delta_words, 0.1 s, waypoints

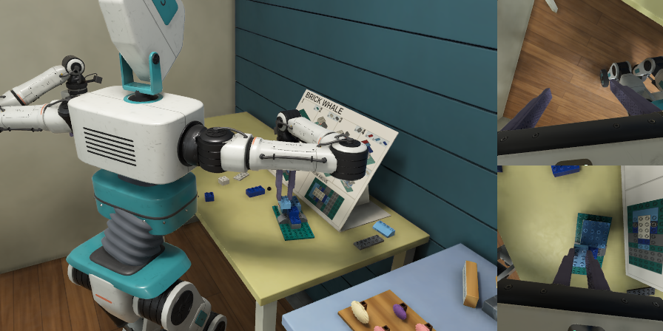R 125 688 1140, -1 100 1, 99 0 14, 24. L -585 595 1389, 0 100 0, 88 0 -48, 128. Base. Camera 1569, 1 45 89, 100 -1 0

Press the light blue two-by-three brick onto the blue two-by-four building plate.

R right 30 down 4 near 28 tipaway 0 close 24 L left 1 tipaway 0 B500500500
